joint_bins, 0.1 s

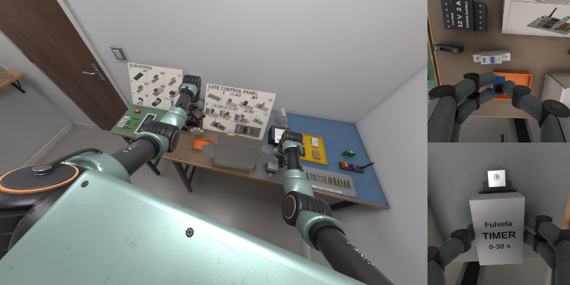R joints 34 -8 50 -6 -84 88, 583 -164 948, 0 0 -100, 12 -99 0, 47, tips 0 -32 145, 12 32 146, -12 32 146. L joints 48 9 46 6 -95 90, 645 329 1069, 0 0 -100, 12 -99 0, 8, tips 0 13 145, 12 -12 145, -12 -12 146. Torso joints 945. Base. Camera 123 26 1695, 52 20 -83, 35 -94 0

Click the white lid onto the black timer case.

129 128 123 128 132 128 66 128 128 128 128 128 128 128 128 128 128 128 128 128 128 128 0 128 128 128 128 128 128 128 128 128 128 128 128 128
